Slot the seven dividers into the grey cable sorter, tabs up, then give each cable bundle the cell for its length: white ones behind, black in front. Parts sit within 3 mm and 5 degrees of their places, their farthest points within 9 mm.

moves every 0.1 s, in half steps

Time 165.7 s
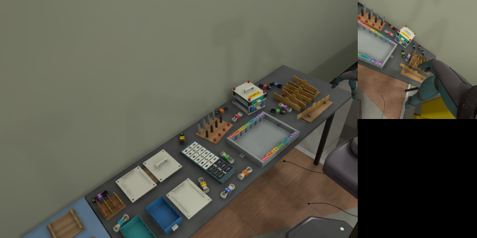C541 R679741546500600500450500586096t515488623i521606624m504606625r487607622l472604602e671627466

R501500498
hold
Ri501500500r500489501l500498501
Ri502500500m501500500r500458494l502476507
Ri502500500m502500500r502437467l506446496
Rm502500500r503449447l507439468
Rr502477457l505461455
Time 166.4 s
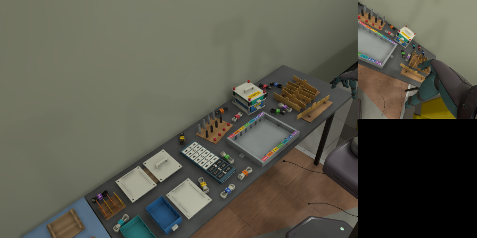C541 R679741546500600500450500586096t515488623i523605624m506606625r489543591l477550598e671627466

Rl501489465
Rr500500496l500501484
Rt500501500i501499500m500499500r500501495
R498506508t500512501i500485501m500488500l501500497
R498518521i500485501
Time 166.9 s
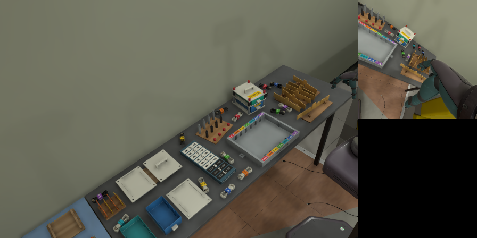C541 R679741546500600500450500586096t515491624i524601625m506603625r490540567l479539561e671627466

R497538547502500501500t500514501i500487500m500488500r500500499
R498562572t500512500i500489500m500488500
R495580593504498502500t500513500i500488500m500488500
R494590604504498502500t500513500i500488500m500488500
R494592608505498503500t500512500i500488500m500488500
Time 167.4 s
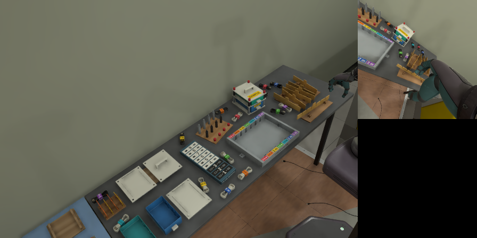C541 R678752560499600501449499586054t515512624i523579625m506583625r490540566l479539560e678635482

R493592610t500510500i500488500m500488500
R493592610505500503500t500509500i500489500m500488500
R493592610505500503500t500509500i500495500m500489500
R493594610t500505500i500496500m500495500
R495594611505500503500t500504500m500497500
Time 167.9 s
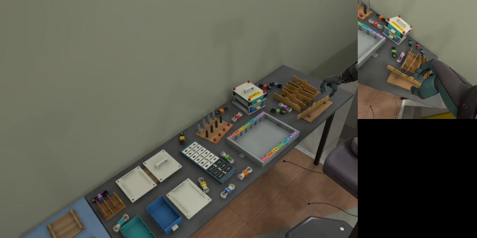C541 R677771582497600503448496586024t515526625i523566625m506566626r490540566l479539560e685652503

R495590606t500503499i500497499m500498499l500500499
R493584601506498501500t501512497i499494498m500493498r500500498l500500498
R495570584t500504499i500498499m500498499r500500499l500500499
R496552563t501509498i500496500m500496499r500500498l500501498e489574546
R497532538t499495501i501504501m500503501r500500501l500500501e490548529
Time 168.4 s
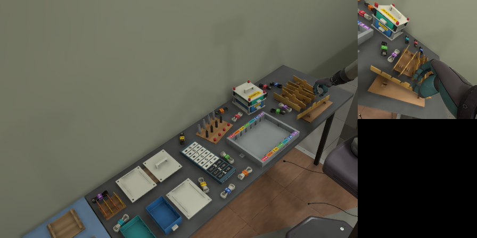C541 R676787601496600505448494585012t516534623i523561624m506561624r490540565l479539558e685672518

R499516520t499495502e495526515
R498506508502500501500t499494502e499512506
R499500502e501506503
Re497502501
hold
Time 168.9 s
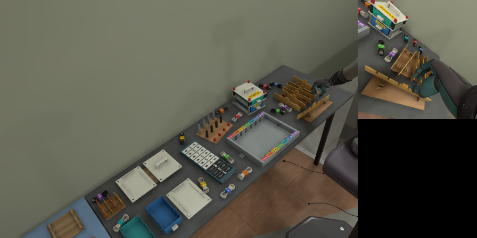C541 R676789604496600506448493585020t515529625i524564625m506564625r490540566l478539560e684675520

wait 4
R500496496
hold
hold
R500498496
hold
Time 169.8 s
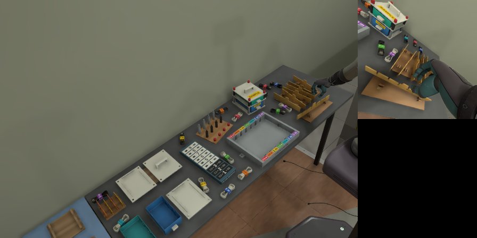C541 R676789603496600506448493585020t515529625i524564625m506564625r490540566l478539560e684675519

hold
hold
R498512499
R496528498
R496554500
R495570502
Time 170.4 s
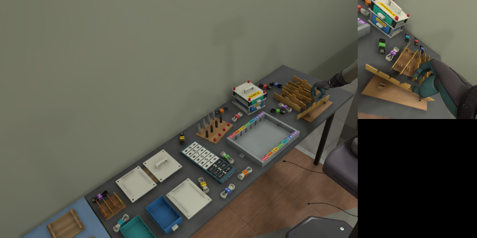C541 R675794603496600506448493585020t515529625i524564625m506564625r490540566l478539560e685677520

R495572502
R496568500501502498500
R498558499
R499550497
R501542498
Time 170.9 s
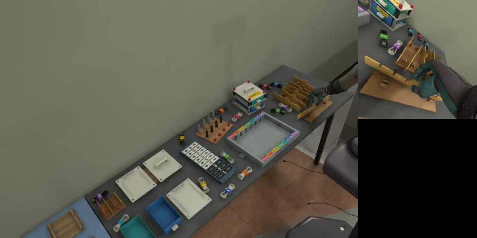C541 R675806604497600506448494585020t515529625i524564625m506564625r490540566l478539560e688688523

R499534497502500501500
R499522497
hold
hold
R499500497
hold
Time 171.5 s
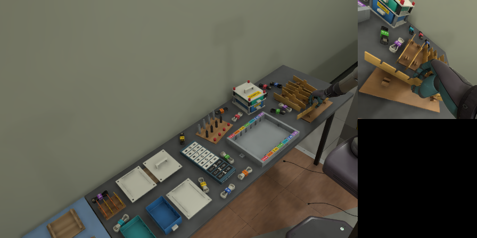C541 R675810604496600506448493585020t515529625i524564625m506564625r490540566l478539560e689692524

hold
Rt500506500i500496500m500496500
hold
Rt500506500i500496500m500495500
Rt500505500i500496500m500495500
Rt500505500i500496500m500495500
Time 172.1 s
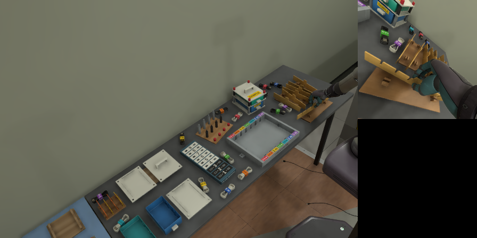C541 R675811604496600506448493585008t515536625i524560625m506558625r490540566l478539560e690692524

Rt500505500i500496500m500495500
Rt500505500i500495500m500495500
Rt500501500m501500500
Ri500495500m500501499
Rt500505498i499499499m500497498
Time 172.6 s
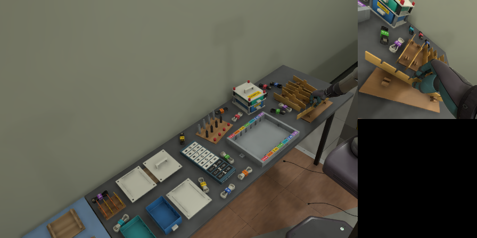C541 R675810604496600506448493585001t515539625i524554626m507556626r490540566l478539560e689692524

Rt501511496i499498498m499494498r500500498l501500499
Rt501515495i498496498m500493498r500500497l501500497
R499494497
R499488497r500500497l501500497
R499476497i499494498m499493497r500500497l501501497
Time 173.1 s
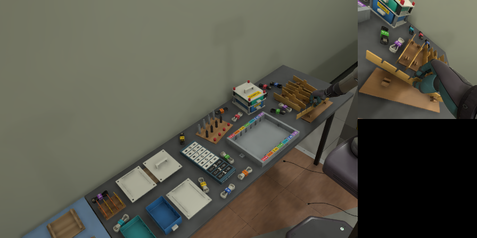C541 R675810604496600506448493585000t515541625i523555625m507555626r490540563l479539557e689692524

R499462497
R499438497r500500497l500500498e479450492
R500410496i499495498l500500498
R511404477r500501497l500500498
R529422445500502500500
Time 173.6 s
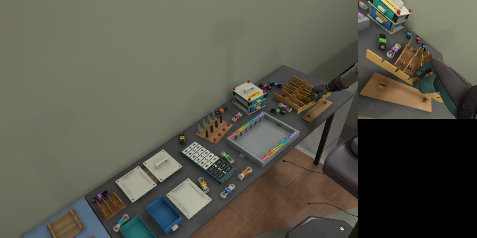C541 R675798603497600507448493585000t515541625i524554625m507554626r490540559l479540553e687681521

R542452427
R539476430r500501498l500501499
R526490451
R512496470
Rm499493496r499502499l500501499
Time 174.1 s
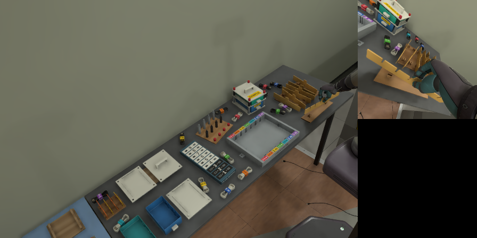C541 R681792593497600507449493586000t515541625i524554625m507554626r490542556l478541551e694672515

hold
hold
hold
R501498498
B501505501
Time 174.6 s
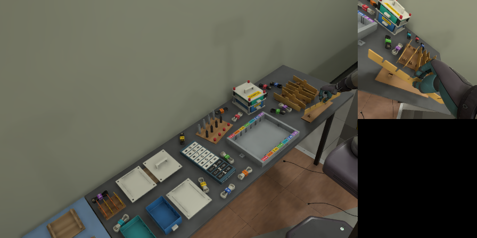C541 R681792592496600506449493586000t515541625i524554625m506554625r490543556l478541551e695672514

B503515504
B505526506
B506537509
B508546511
B509553513
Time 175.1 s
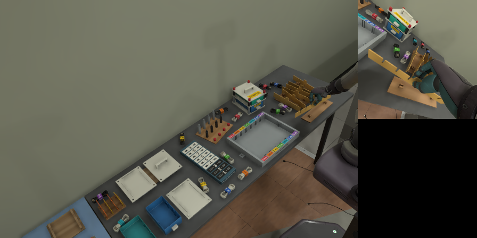C541 R663792587496600506447493584000t515541625i524554625m506554625r490543556l478541551e678672509

B510558514
B511563515
B511566516
B511566516
B511565516
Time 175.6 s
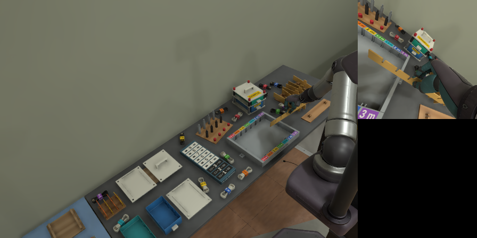C541 R621792573496600506442493581000t515541625i524554625m506554625r490543556l478541551e641672497

B511562515
B510558514
B509552513
B507545511
B506535508
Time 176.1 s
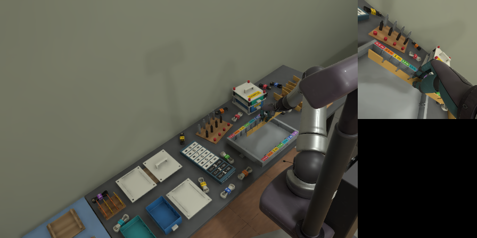C541 R585792560496600506438493578000t515541625i524554625m506554625r490543556l478541551e609672485

B505525506
B503515504
hold
hold
hold
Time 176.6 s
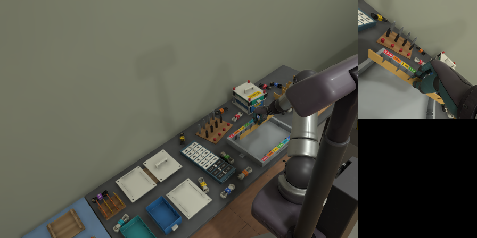C541 R577792556496600506437493577000t515541625i524554625m506554625r490543556l478541551e602672481

hold
hold
Rt501512496m500493497
hold
hold
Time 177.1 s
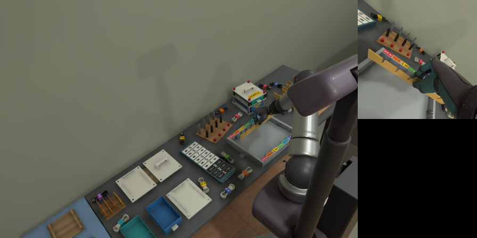C541 R577792556496600506437493577000t515540625i524554625m507554625r490543556l478541551e602672481

R511498486500504500500
R525500472502506501500
R534508461503510499500
R535518459503510499500
R526524468
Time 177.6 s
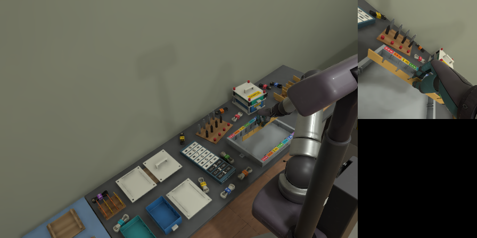C541 R582793552496600507440492580000t515540625i524554625m507554625r490543556l478541551e608672479

R516524481
R505516489500502500500
hold
hold
hold
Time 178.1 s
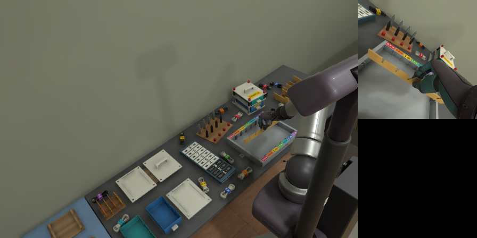C541 R584797550496600507442492581000t515540625i524554625m507554625r490543556l478541551e613674478

hold
hold
Rt500512496m499492496
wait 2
R499504497501496498500
R499510497501492498500
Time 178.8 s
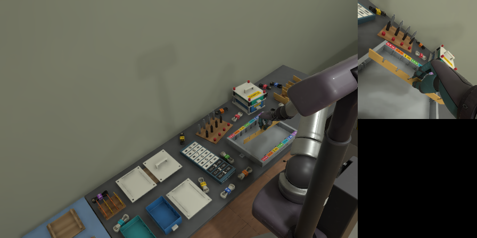C541 R584797550496600507442492581000t515540625i524554625m507553625r490543556l478541551e613674478

R500514496499490497500
R500516496499490497500
R498514495499490497500
R500510496501492498500
R500510496
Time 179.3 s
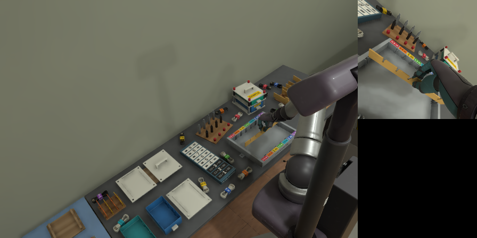C541 R583800549498600506436494577000t515540625i524554625m507553625r490543556l478541551e611676480

R499512497501498498500
R499516497502500496500
R497516496
R498516495504500497500
R497516492504500495500
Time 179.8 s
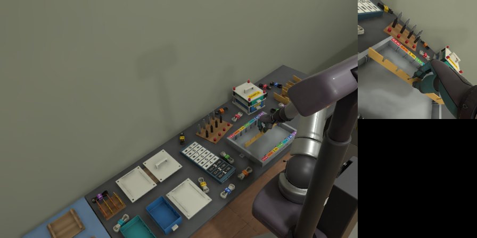C541 R583802549499600508436494576000t515540625i524554625m507553625r490543556l478541551e613678480

hold
hold
hold
hold
hold
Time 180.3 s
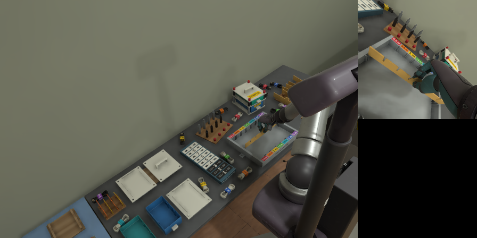C541 R583803549501600510436493576000t514540625i524554625m506553625r490543556l478541551e615679479

R498506495
R498500495
R497492496
R497484496
R497480496
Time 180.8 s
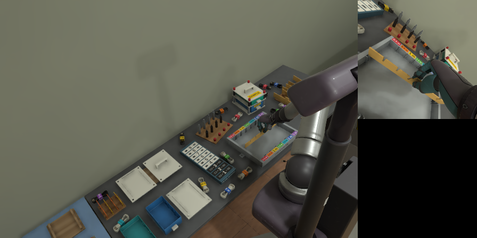C541 R583802549501600509436494576000t515540625i524554625m507553625r490543556l478541551e615678479

R499478497
hold
hold
hold
hold
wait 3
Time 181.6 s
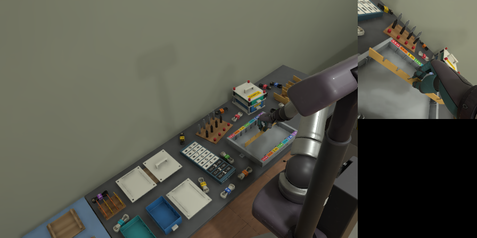C541 R583800549501600509435494576000t515540625i524554625m507553625r490543556l478541551e614676478

R501500498496498498500
R502502501495496497500
R502504501492496498500
R500504500
R501508498496498498500
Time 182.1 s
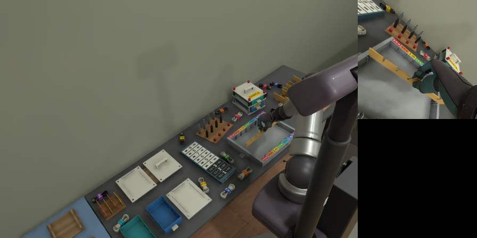C541 R583800549502600505434497575000t515540625i524554625m507553625r490543556l478541551e608675481

R499512497
R499516497501500498500
R499516497502500496500
R497514496504500495500
R496512494504500495500
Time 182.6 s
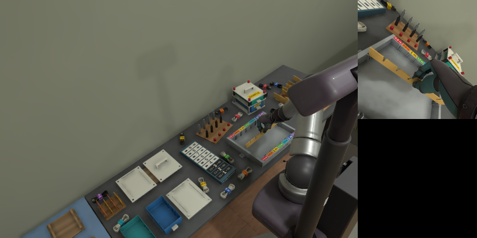C541 R583803549504600506434498575000t515540625i524554625m506553625r490543556l478541551e609677481

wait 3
Rt502512496i499496499m499492496
hold
hold
Rt502522491i498491496m499488493r500500501l500500501
R498500495t504534483i497485493m498482489
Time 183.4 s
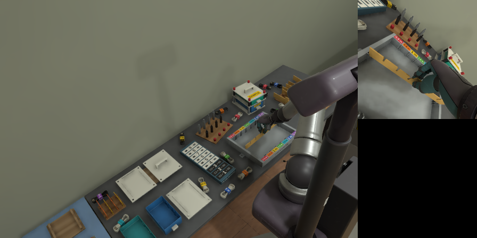C541 R583804549504600507434498575000t515540625i524554625m506553625r490543556l478542551e611678481

Rt505538478i496483491m498480487
R497502496497500501500t505538478
R495504496i494484492r500500499
R495504493496500503500t505538479l501500499
R495508493498500504500
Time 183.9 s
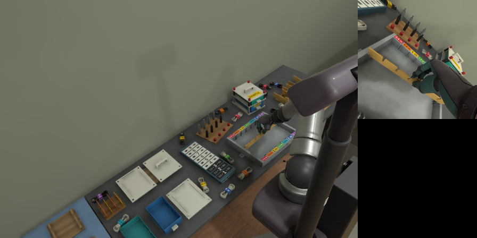C541 R583804549504600506434498575000t516541625i528552624m506552624r490543556l478542551e610678481

R496508494497500505500i492486493
R498512495
R499514497
R501514498498498504500i497483492
R503514499e488514510
